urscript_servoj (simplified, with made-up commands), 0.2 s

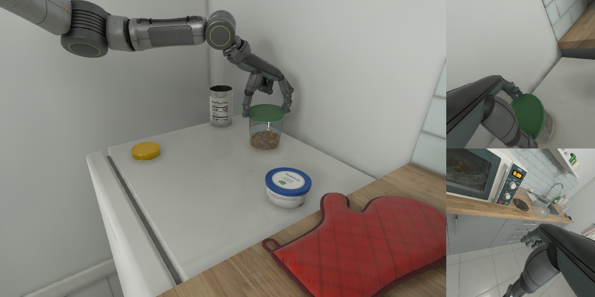R joints 28 47 96 43 -84 12, 687 -494 243, 0 0 -100, 100 0 0, 114, tips 18 -13 147, 25 124 148, 5 125 149, -15 125 145, -33 123 122. L joints 12 56 76 40 -55 21, 614 737 115, 4 6 -100, -90 -43 -6, 103, tips 17 4 149, 28 -116 150, 7 -117 149, -12 -51 66, -26 -49 60. Torso joints 883. Camera 661 -26 391, -19 86 -47, 98 22 -1
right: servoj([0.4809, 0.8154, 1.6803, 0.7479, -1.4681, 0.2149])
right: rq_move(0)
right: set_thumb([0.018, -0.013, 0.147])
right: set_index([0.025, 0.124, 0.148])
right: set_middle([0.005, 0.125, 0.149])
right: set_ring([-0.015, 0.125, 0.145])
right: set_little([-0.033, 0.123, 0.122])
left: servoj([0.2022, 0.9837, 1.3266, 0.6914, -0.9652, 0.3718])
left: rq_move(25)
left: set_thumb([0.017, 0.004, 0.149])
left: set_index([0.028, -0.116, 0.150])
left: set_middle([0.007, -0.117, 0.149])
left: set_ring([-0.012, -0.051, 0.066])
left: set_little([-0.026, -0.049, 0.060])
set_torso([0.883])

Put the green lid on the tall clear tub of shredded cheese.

left: servoj([0.2087, 0.9801, 1.3083, 0.6944, -0.9574, 0.3586])
left: rq_move(58)
left: set_thumb([0.017, -0.017, 0.151])
left: set_index([0.027, -0.104, 0.152])
left: set_middle([0.007, -0.106, 0.149])
left: set_ring([-0.013, -0.052, 0.066])
left: set_little([-0.025, -0.049, 0.060])
